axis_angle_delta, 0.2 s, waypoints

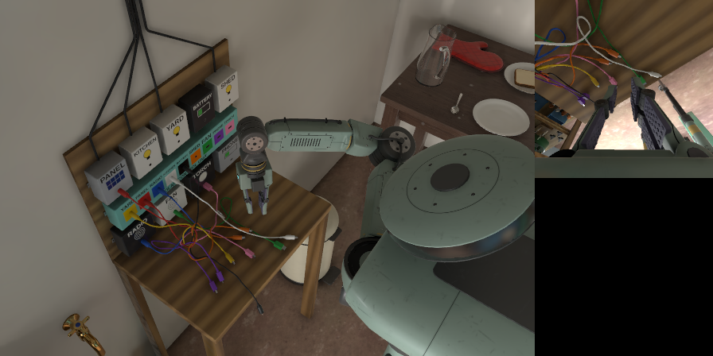R 600 -69 156, -8 8 -99, -62 -78 -1, 23. Base. Camera 81 568 1250, 39 -51 -77, -80 -60 0

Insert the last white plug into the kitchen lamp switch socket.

position: -4.2 -2.8 -4.4; rotation: -0.02 -0.02 1.00 44.6
base: 0.0 0.0 0.0
